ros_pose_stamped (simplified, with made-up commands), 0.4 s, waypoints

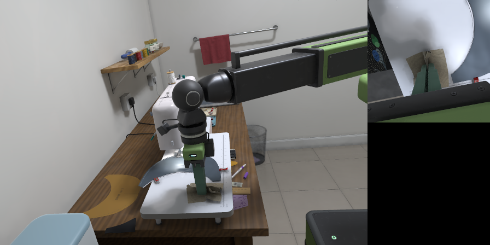R 697 339 839, 0 0 -100, 0 -100 0, 3. Camera 602 919 1253, 18 -92 -35, -98 -14 -15
pose: {position: {x: 0.6966, y: 0.3395, z: 0.8390}, orientation: {x: 1.000, y: 0.000, z: -0.001, w: 0.001}}
gripper: {position: 0.0028}

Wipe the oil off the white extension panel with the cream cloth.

pose: {position: {x: 0.6975, y: 0.3386, z: 0.8834}, orientation: {x: 1.000, y: -0.001, z: 0.000, w: 0.001}}
gripper: {position: 0.0055}
